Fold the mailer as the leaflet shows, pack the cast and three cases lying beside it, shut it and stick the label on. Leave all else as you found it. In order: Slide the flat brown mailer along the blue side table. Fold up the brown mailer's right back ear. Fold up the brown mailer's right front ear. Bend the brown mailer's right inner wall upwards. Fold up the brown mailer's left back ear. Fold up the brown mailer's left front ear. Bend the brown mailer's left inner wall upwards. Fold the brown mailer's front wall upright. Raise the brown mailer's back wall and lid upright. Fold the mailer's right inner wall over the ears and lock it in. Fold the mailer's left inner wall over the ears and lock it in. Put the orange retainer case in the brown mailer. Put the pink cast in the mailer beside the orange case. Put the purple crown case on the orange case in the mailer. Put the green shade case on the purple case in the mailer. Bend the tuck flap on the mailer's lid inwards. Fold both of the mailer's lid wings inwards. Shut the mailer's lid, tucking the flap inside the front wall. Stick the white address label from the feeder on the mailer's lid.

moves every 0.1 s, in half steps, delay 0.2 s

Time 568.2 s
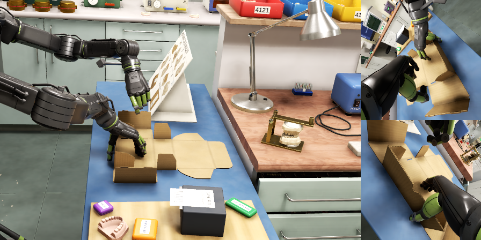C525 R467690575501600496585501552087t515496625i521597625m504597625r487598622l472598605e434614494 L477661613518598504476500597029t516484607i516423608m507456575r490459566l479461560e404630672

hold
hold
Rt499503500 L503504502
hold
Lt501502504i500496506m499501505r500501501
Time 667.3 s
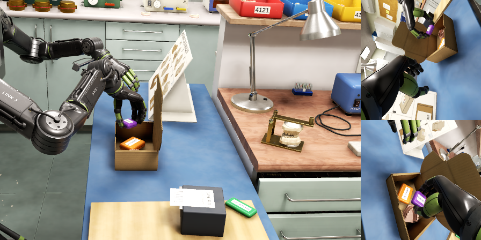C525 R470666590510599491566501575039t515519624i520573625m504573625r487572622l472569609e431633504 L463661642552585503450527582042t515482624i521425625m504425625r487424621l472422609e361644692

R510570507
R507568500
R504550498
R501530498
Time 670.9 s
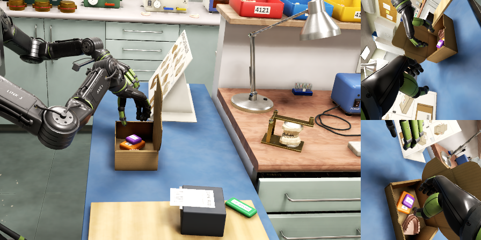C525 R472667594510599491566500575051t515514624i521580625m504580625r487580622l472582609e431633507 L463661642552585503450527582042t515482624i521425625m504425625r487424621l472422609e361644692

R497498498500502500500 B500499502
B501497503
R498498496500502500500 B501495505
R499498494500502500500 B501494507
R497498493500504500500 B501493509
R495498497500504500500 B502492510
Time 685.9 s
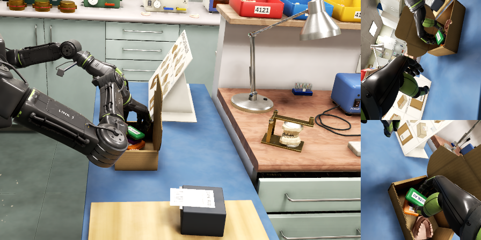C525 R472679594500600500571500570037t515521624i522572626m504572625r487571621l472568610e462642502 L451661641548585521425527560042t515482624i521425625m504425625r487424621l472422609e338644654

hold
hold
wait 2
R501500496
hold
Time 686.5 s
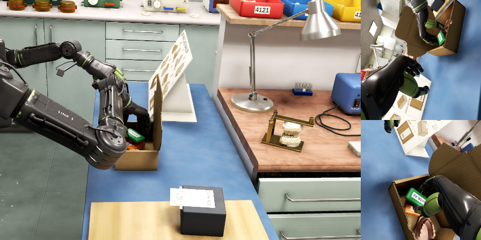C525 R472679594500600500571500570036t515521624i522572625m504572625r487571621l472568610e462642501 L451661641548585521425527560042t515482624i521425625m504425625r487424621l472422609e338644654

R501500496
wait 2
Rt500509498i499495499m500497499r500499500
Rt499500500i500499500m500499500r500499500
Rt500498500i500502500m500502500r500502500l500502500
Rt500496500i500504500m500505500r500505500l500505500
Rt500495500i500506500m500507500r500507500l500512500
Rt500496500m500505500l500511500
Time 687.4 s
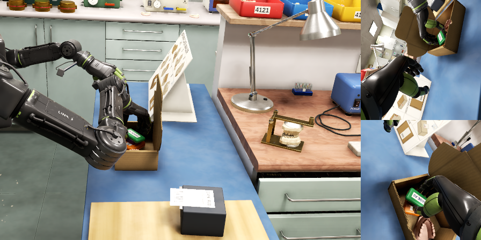C525 R473680594500600500571500570040t515518624i521574626m504573625r487572621l472569610e462642501 L451661641548585521425527560042t515482624i521425625m504425625r487424621l472422609e338644654

Rt500498500i500502500m500502500
hold
Rt500501500
hold
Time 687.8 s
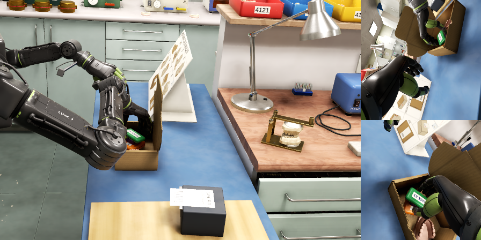C525 R473680594500600500571500570049t515515624i521578626m504579625r487579621l472581610e462642501 L451661641548585521425527560042t515482624i521425625m504425625r487424621l472422609e338644654

R497484498
R495460497
R492440497
R491436496e515470510
R492450497
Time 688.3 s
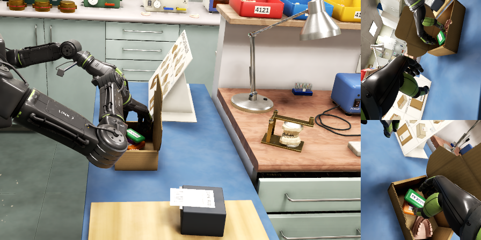C525 R472671594500600500571500570048t515515624i521578626m504579625r487579621l472581610e463640502 L451661641548585521425527560042t515482624i521425625m504425625r487424621l472422609e338644654

R498474496
hold
hold
hold
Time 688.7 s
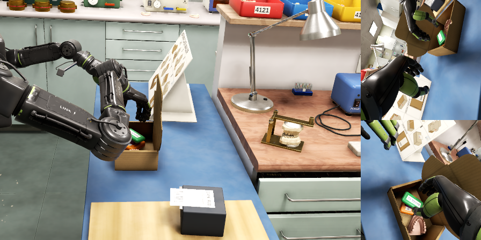C525 R471666594500600500571500570048t515515624i521578626m504579625r487579621l472581610e465636503 L451661641548585521425527560042t515482624i521425625m504425625r487424621l472422609e338643654

R498498499
R499498502 B499501497
R498498506500498500500 B498503493
R499498509500494500500 B497505489
R498498513500494500500 B496506486
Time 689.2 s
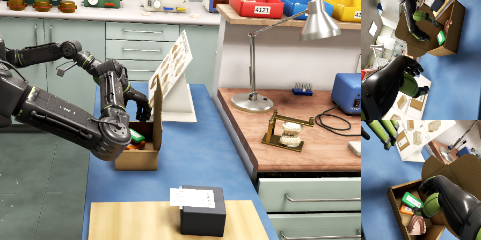C525 R471667594500600500571500570048t515515624i521578626m504579625r487579621l472581610e464636503 L451661641548585520426527561042t515482624i521425625m504425625r487424621l472422609e339643655

R500498517500494500500 B495507483
R500498517500492500500 B494508480
R500496517501490498500 B493509479
R501496520503492499500 B493509479
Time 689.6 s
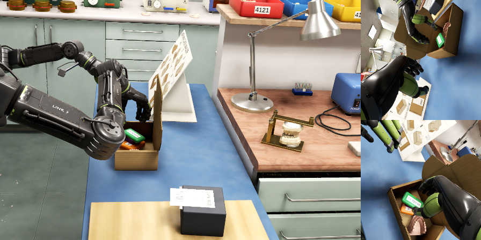C525 R471667594500600499571501570048t515515624i521578626m504579625r487579621l472581610e459636502 L453661638549585518429527564042t515482624i521425625m504425625r487424621l472422609e342643657

R500498522502492501500 B494509478
R501498520500492500500 B494508478
R502498518500492500500 B494508479
R501498516500492500500 B495508482
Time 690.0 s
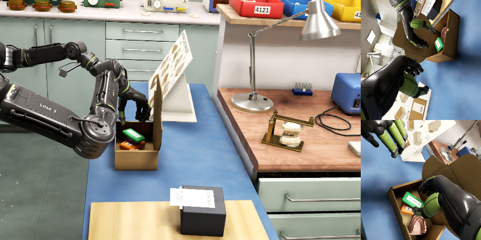C525 R471667594500600500571500570048t515515624i521578626m504579625r487579621l472581610e452635502 L455661634550585515433527569042t515482624i521425625m504425625r487424621l472422609e345643661

R498498513500494500500 B496507484
R499498512501494498500 B496506486
R500498507 B496504490
R501496503500498500500 B498502494
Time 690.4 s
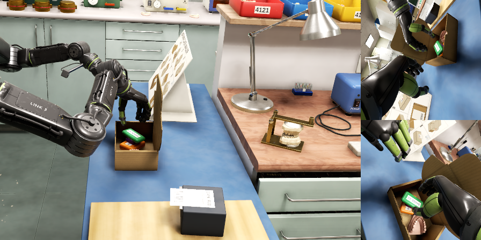C525 R471667594500600500571500570048t515515624i521578626m504579625r487579621l472581610e447634502 L457661631551585512437527572042t515482624i521425625m504425625r487424621l472422609e349643663

hold
hold
hold
hold
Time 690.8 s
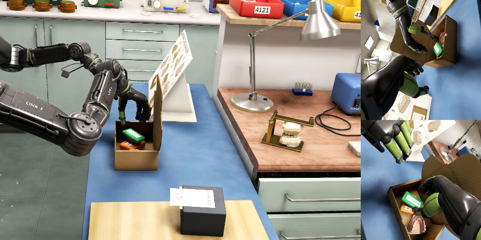C525 R472667593500600500572500570048t515515624i521578626m504579625r487579621l472581610e446634502 L458661630551585512437527573042t515482624i521425625m504425625r487424621l472422609e349644663

hold
hold
hold
hold
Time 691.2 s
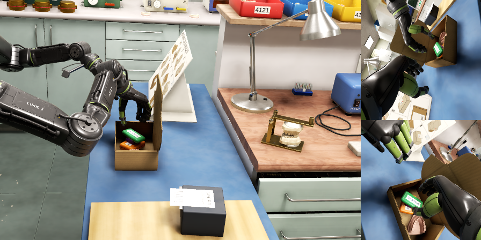C525 R471666594500600500572500570048t515515624i521578626m504579625r487579621l472581610e446634502 L457661630551585512437527573042t515482624i521425625m504425625r487424621l472422609e349643663

R500460493503514495500t500502500i500499500r500496500l500496499 L508498488504514505500t500498500m500501500r500503500l500503500
R499422487505528489500t500508499i500496499m500498499 L516498480506526509500t501492499i500503500m500502500
R499406487507534486500t500503500i500498500m500499500 L520496475508532510500t501497500i500500501m500501500
R499408487507536486500t500508499i500495500m500497500 L520496475508532510500t501492499i500504500m500503500
R498408489507534486500t500501500i500499500m499500500 L521496473509532508500t500499500i500501500m500501500
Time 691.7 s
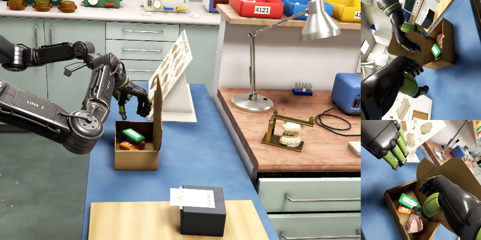C525 R472656592505600502580495560043t515520624i521576625m504578625r487575622l472577609e448630503 L460661628548587508446523581037t515478624i521426625m504426625r487427621l472424609e357642663

R499408487506534487500t500508499i500496500m500498500e516444523 L520496475509532508500t500502500i500502500m500501500
R502412489508532488500t500496501i500501500m500498500e521422519 L520498475508532510500
R510420490506530487500i500501500e519414515 L521500473508532510500
R521436490505526489500e514416507 L521504473509532511500
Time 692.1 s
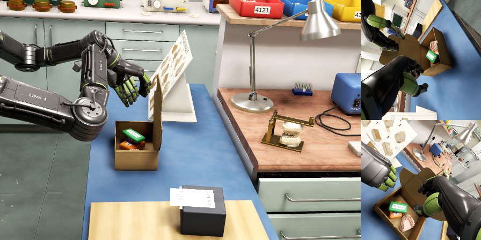C525 R473635590518598506592482534035t515525624i521573625m504576625r487575622l472577609e451619508 L465661622542591502468513594035t515478624i521428625m504428625r487427621l472425609e370641661

R533450494504522491500t500498500e509422504 L523504474509534511500
R547468496503518492500e505440503 L523510474508534510500
R556478500503514492500 L522514471508534510500
R560488500500512493500 L521518473509532511500
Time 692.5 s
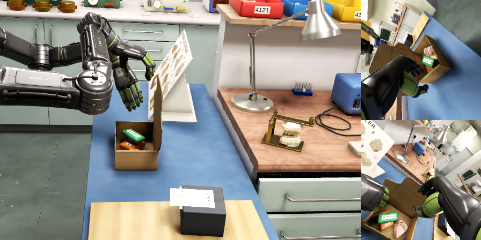C525 R479624590525597505595475519040t515519625i521574625m504574625r487575622l472577609e453603509 L469662617536593498489506599036t515478624i521428626m504428625r487427621l472425609e384638655

R556494500500510493500 L520518475508530510500
R536514498502506494500 L512530482505520506500
R512534496502502494500 L504538491503510502500
R497542498502500494500 L498544496
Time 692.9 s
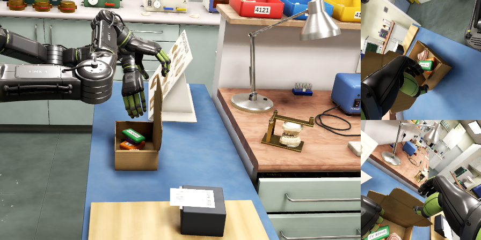C525 R492623590530595503595470510040t515519624i521575625m504574625r487575622l472577609e453602511 L474667612528596496512501599036t515479624i521428626m504428625r487427621l472425609e395636648

R492542497502500494500 L497542498
R494528498 L497528498
hold
hold
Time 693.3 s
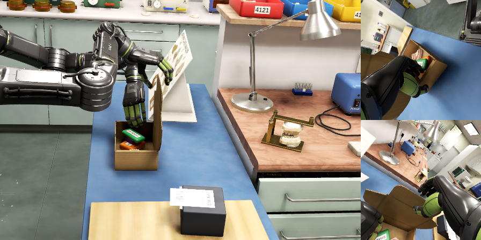C525 R492632590534594504594466510040t515519624i521575625m504574625r487575622l472577609e453607509 L474677612527596496514500599036t515479624i521428626m504428625r487427621l472425609e394639646

hold
hold
hold
L499496497
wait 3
Rt500505500i500496500m500495500r500495500l500494500 Lt500496500i500506500m500505500r500504500l500504500
hold
Rt500505500i500495500m500495500r500495500l500494500 Li500506500m500505500r500504500l500504500
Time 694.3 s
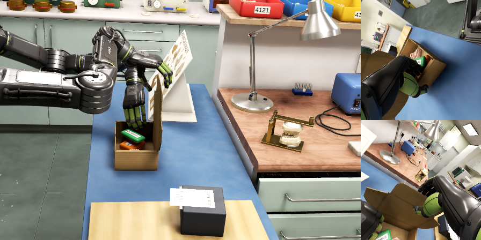C525 R492632590534594504594466510040t515519624i521574625m504574625r487575622l472576609e453607509 L474677612527596496514500599035t515478624i521428626m504428625r487427621l472425609e395639646

Rt500505500i500496500m500495500r500495500l500495500 Lt500497500i500506500m500505500r500504500l500505500
Rt500504500i500496500m500495500r500495500l500495500 Lt500497500i500506500m500505500r500504500l500505500
Rt500504500i500496500m500495500r500495500l500495500 Lt499497500i500506500m500505500r500504500l500505500
Rt500505500i500496500m500495500r500495500l500495500 Lt499497500i500506500m500505500r500504500l500506500
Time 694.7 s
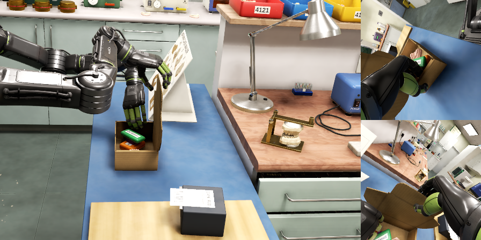C525 R492632590534594504594466510027t515526625i521569625m504567625r487568622l472569609e453607509 L474677612527596496514500599023t516474624i521436626m504435625r487433621l472431610e395639646

Rt500505500i500496500m500495500r500495500l500496500 Lt500496500i500506500m500505500r500504500l500506500
Rt500505500i500496500m500495500r500495500l500495500 Lt500496500i500502499m500505500r500504500l500506500
Rt500505500i500495500m500495500r500495500l501496500 Lt500496500i500501499m500505500r500504500l500506500
Rt500505500i500495500m500495500r500495500l501496500 Lt500496500m500505500r500504500l500506500
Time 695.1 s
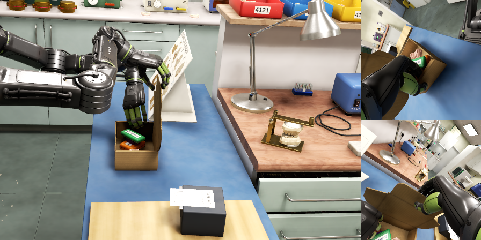C525 R492632590534594504594466510016t515531625i521564625m504561625r487561622l472563609e453607509 L474677611527596496514500599014t515470624i521442626m504441625r487438621l472438610e395639646

Rt500505500i500495500m500495500r500495500l500495500 Lt500496500m500505500r500504500l500506500
Rt499505500i500495500m500495500r500495500 Lt500496500m500505500r500504500
Ri500495500m500495500r500495500l500501500 Lt500495499i500504499m500502499r500507500l500503500
Rt500500499i500495500m500496500 Lt502484494i500510497m501504497
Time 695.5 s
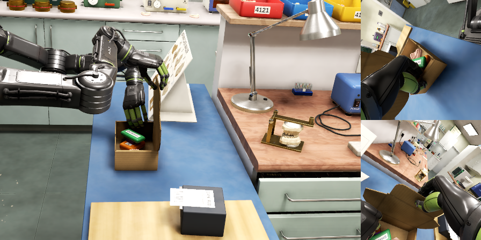C525 R492632590534594504594466510005t515536625i521558625m504555625r487555622l472558609e453607509 L474677612527596496514500599008t515466624i521441626m504446626r487443621l472445610e395639646

Rt500500499i500495500m500499500r500500499 Lt503473488i499515494m501507495
Rt501515495i499495498m500497498r501497499l500499500 Lt503472487i499516493m501509495
Rt502527490i499491495m500495497r501497499l500499500 Lt503472487i499518492m500510495r500502500l500501500
Rt504534484i499487492m500492495r501496498 Lt502473488i499518493
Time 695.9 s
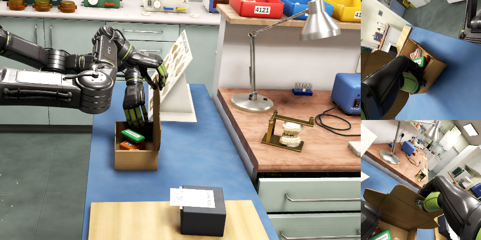C525 R492632590534594504594466510000t515537624i521552626m504552626r487553622l473559609e453607509 L474677612527596496514500599004t516463623i521443625m504446625r487449621l472447610e395639646

Rt504531485i499486493m501491495r501494497l500499500
Rt504530486l500498500 Lr501504498
hold
Ri498485493
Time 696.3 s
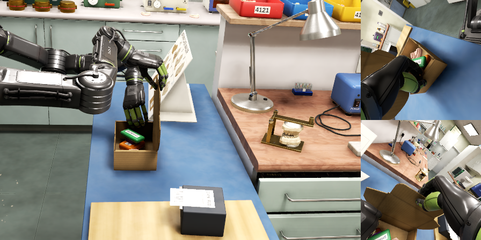C525 R492633590533594504594466510000t515540624i522553625m504553625r488554622l472559609e453607509 L474677612527596496514500599003t516464624i522443626m503447625r487450622l472448610e395639646

Rm500490495l501498499
hold
hold
hold
hold
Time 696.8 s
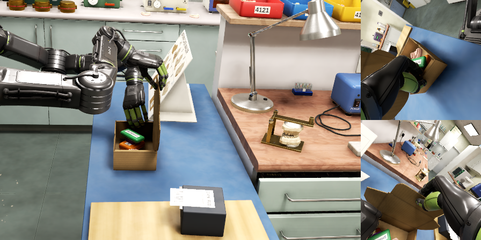C525 R492632590533594504594466510000t515540624i520553625m504553626r487554622l473558609e453607509 L474677612527596496514500599003t516464624i522443626m503447625r488450621l472448610e395639646

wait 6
L499502497
L499510497
L497514498
hold
hold
hold
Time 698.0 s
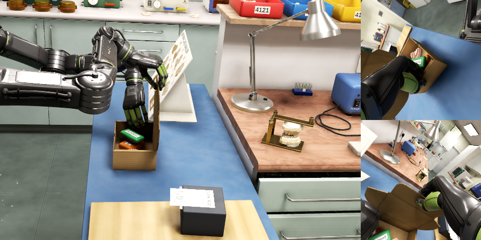C525 R491632590534594504594466510000t515540624i520553625m504553626r487554622l473558609e453608509 L474677611528596496514500599003t516464624i521444625m503447625r488450621l472448610e395639646

hold
R501496498
Re501488503
hold
Rt503529486i500486493m501490494l500499500
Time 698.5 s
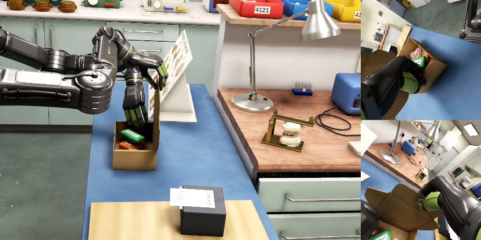C525 R492632590533594504594466510000t515540624i520553625m504553626r487554622l473558609e453607509 L474677611528596496514500599003t516464624i521444625m503447625r488450621l472448610e395639646

R499496497
hold
R498496499501502491500t503525489i499488495m499491495r501495498
R497498498503502475500t502522490i499490496 Lt501472487
R494500498504502466500t502521492i499491497m500492496
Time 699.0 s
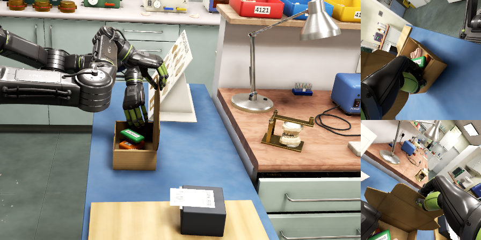C525 R492632590538592504592462510000t515540624i521553625m504553625r488554622l472558609e453606509 L474677611528596496514500599003t516464624i521444625m503447625r488450621l472448610e395639646

R495502497503502463500t502519493i499492497
R492506497504500462500m501493496r500496498
R486510495504500462500t502519493i499493497
R482514495504502462500t502518493
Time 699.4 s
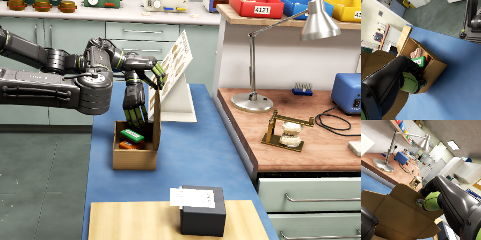C525 R491633590561579507578439509000t515539625i521554625m504553625r487554622l472560610e453609508 L474677611528596496514500599003t515464624i521444625m503447625r488450621l472448610e395639646

R480518498504502462500l501496499
R482526498504502462500t502517494e492522519
R487534498503502463500
R491542499505502465500t502515495
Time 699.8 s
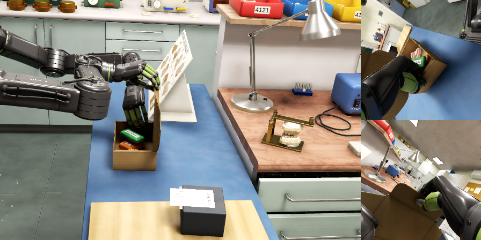C525 R488635589581558509558419506000t515540624i521554625m504554626r487555622l472560610e452613509 L474677611528596496514500599003t515464624i521444625m503447625r488450621l472448610e395639646

R494548498504502466500e481558516
R497552498504502466500e477570513
R498552499503502468500e475566512
R503550499503502471500e473562511
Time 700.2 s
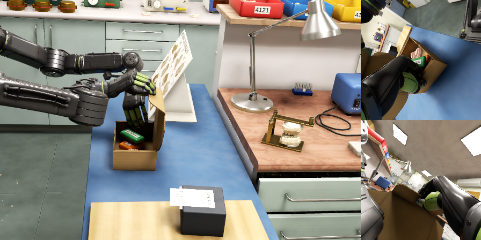C525 R487641589592538510538408504000t515541624i521554625m504554625r487554622l473556609e449623512 L474677611528596496514500599003t515464624i521444625m503447625r488450621l472448610e395638645

R510546500503500475500e472560510
R510536500502500482500e477544506
R506524499
hold
